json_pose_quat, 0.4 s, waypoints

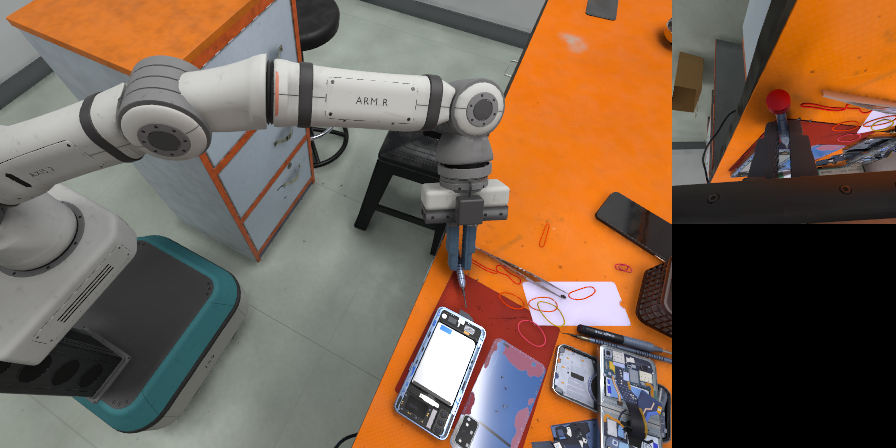R 343 -719 22, -52 -38 -76, 47 -87 11, 9. Camera 78 -651 516, 41 23 -88, 48 -88 -1
{"arm": {"position": [0.343, -0.719, 0.022], "rotation": [0.133, 0.915, 0.212, -0.317], "gripper": 0.009}}

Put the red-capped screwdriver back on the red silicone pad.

{"arm": {"position": [0.343, -0.719, 0.019], "gripper": 0.008}}
